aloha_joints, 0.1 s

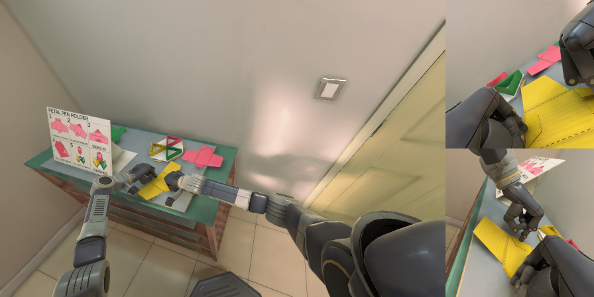R joints 7 42 -72 67 20 -31 29, 551 129 26, 19 25 -95, 76 58 30, 0, tips 21 44 81, 18 41 122, 6 43 74, -10 40 66, -22 39 59. L joints 29 36 -25 52 67 -54 -64, 642 214 25, 23 -28 -93, -77 54 -35, 0, tips 21 -44 80, 17 -50 125, 6 -43 75, -10 -40 66, -22 -39 59. Torso joints 590. Base. Camera 110 -20 676, 70 -17 -70, -23 -97 0
[0.514, 0.635, -0.441, 0.909, 1.175, -0.947, -1.112, 0.00, 0.021, -0.044, 0.080, 0.017, -0.050, 0.125, 0.006, -0.043, 0.075, -0.010, -0.040, 0.066, -0.022, -0.039, 0.059, 0.117, 0.728, -1.248, 1.163, 0.353, -0.548, 0.514, 0.00, 0.021, 0.044, 0.081, 0.018, 0.041, 0.122, 0.006, 0.043, 0.074, -0.010, 0.040, 0.066, -0.022, 0.039, 0.059, 0.590, 0.000, 0.000, 0.000]

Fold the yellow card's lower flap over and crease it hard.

[0.507, 0.634, -0.445, 0.881, 1.169, -0.941, -1.122, 0.00, 0.021, -0.044, 0.080, 0.018, -0.043, 0.123, 0.006, -0.044, 0.074, -0.010, -0.041, 0.066, -0.022, -0.039, 0.059, 0.114, 0.730, -1.249, 1.152, 0.357, -0.545, 0.513, 0.00, 0.022, 0.044, 0.080, 0.016, 0.042, 0.122, 0.006, 0.044, 0.075, -0.010, 0.040, 0.066, -0.022, 0.039, 0.059, 0.590, 0.000, 0.000, 0.000]
